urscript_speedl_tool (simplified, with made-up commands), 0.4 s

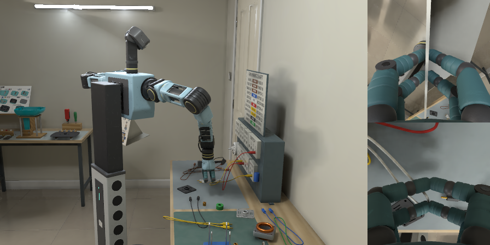R 135 651 1575, 6 100 1, 5 0 -100, 0, tips 19 -3 110, 19 7 111, -19 5 110, -19 -6 110. L -432 353 2304, -20 97 -15, 78 25 58, 0, tips 18 4 129, 19 -9 129, -19 -9 130, -19 3 129. Base. Camera 713, 0 21 98, 100 -1 0

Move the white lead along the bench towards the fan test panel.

right: speedl(in_tool([-0.005, 0.040, 0.098, 0.00, 0.00, 0.00]), a=5)
right: rq_move(255)
right: set_thumb([0.000, 0.000, 0.000])
right: set_index([0.000, 0.000, 0.000])
right: set_middle([0.000, 0.000, 0.000])
right: set_ring([0.000, 0.000, 0.000])
left: speedl(in_tool([0.000, 0.000, 0.000, 0.00, 0.00, 0.00]), a=5)
left: rq_move(255)
left: set_thumb([0.000, 0.000, 0.000])
left: set_index([0.000, 0.000, 0.000])
left: set_middle([0.000, 0.000, 0.000])
left: set_ring([0.000, 0.000, 0.000])
set_base([0.000, 0.000, 0.000])
